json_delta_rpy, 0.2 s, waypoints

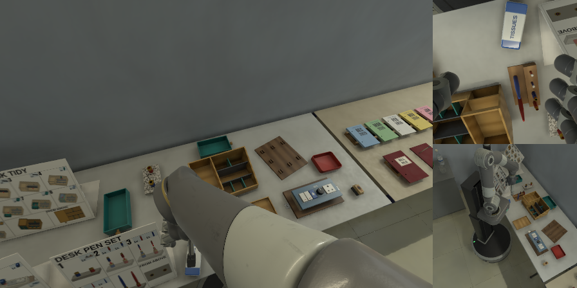R 64 336 266, -1 1 -100, -66 75 2, 108, tips 0 -67 176, 30 65 178, 0 65 178, -30 65 178. Base. Head 38 53. Camera -2 202 875, 47 37 -80, 61 -79 0

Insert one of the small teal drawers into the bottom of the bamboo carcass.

{"arm": {"position": {"x": 33.7, "y": 7.3, "z": 6.9}, "rotation": {"roll": -0.3, "pitch": -0.4, "yaw": -20.0}, "thumb": {"thumb_x": 0.0, "thumb_y": -0.1, "thumb_z": -0.1}, "index": {"index_x": 0.0, "index_y": 1.0, "index_z": 0.0}, "middle": {"middle_x": 0.0, "middle_y": 0.4, "middle_z": 0.0}, "ring": {"ring_x": 0.0, "ring_y": 0.8, "ring_z": 0.0}}, "base": {"forward": 0.2, "left": 0.0, "turn_left": 0.0}, "head": {"pan": 0.1, "tilt": 0.0}}
